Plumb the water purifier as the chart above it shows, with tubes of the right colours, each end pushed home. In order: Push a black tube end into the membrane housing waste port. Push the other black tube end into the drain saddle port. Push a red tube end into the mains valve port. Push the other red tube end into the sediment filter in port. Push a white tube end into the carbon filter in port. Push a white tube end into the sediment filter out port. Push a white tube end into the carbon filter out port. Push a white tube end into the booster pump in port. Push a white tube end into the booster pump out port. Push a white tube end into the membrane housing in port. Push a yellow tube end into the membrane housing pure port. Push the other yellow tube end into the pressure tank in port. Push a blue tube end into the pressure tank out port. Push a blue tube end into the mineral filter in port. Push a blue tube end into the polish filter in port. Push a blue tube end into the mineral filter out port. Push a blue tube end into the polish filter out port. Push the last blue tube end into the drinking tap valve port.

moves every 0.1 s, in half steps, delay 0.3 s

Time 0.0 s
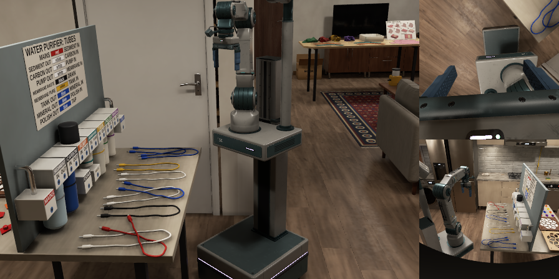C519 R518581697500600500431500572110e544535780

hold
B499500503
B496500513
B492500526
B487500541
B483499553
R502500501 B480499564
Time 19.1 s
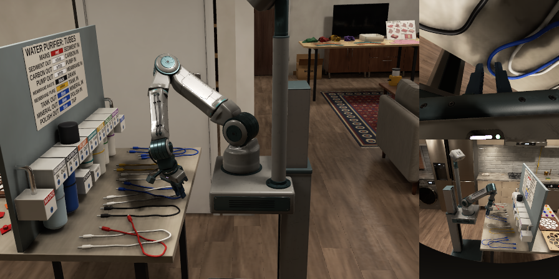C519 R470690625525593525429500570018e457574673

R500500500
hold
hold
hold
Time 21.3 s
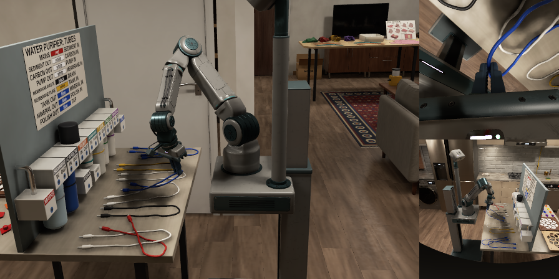C519 R468665627517596521423500564005e479558681

R476392525488486507500e561518563
R474392526488486507500
R472394527488486507500
R473394529490486507500
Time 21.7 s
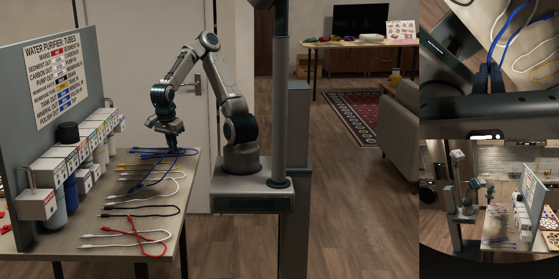C519 R463640631509599513417500556005e501556696

R471396530490488507500
R471398530489490505500
R475408528491492504500
R478420525494492502500
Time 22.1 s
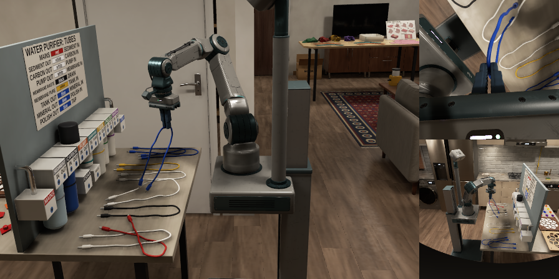C519 R458619637503600506412499548005e508560705

R482436519496494502500
R487452514496496502500e508492492
R492474508
hold
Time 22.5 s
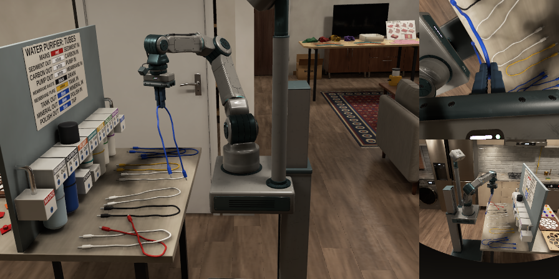C519 R454604641500600501410500543005e509562707

hold
hold
hold
hold
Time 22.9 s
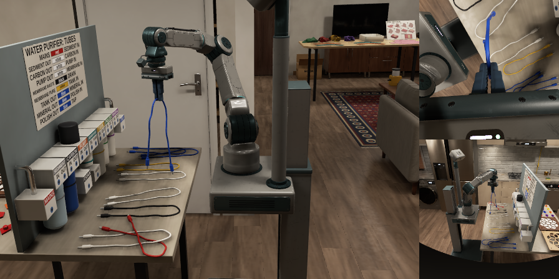C519 R452599642500600500409500542005e510560706

hold
hold
hold
hold
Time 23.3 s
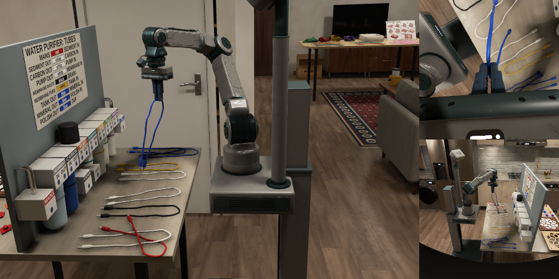C519 R452599642500600500409500542005e510560706

hold
hold
hold
hold
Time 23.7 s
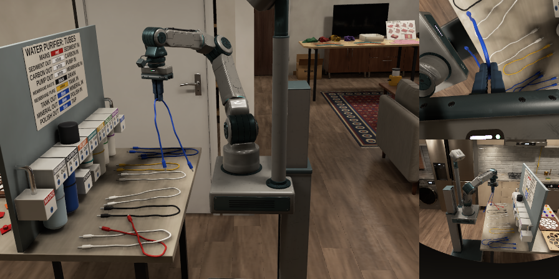C519 R452599642500600500409500542005e510561706

hold
hold
hold
hold
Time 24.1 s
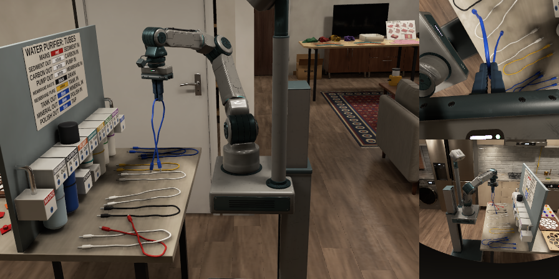C519 R452599642500600500409500542005e510561706

hold
hold
hold
hold
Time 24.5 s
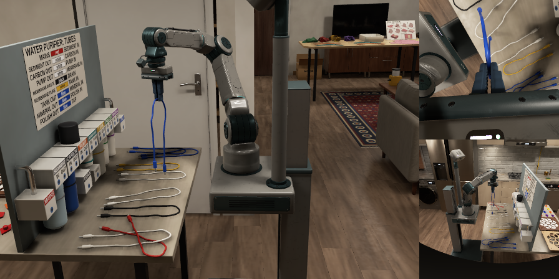C519 R452599642500600500409500542005e510561706

hold
hold
hold
hold
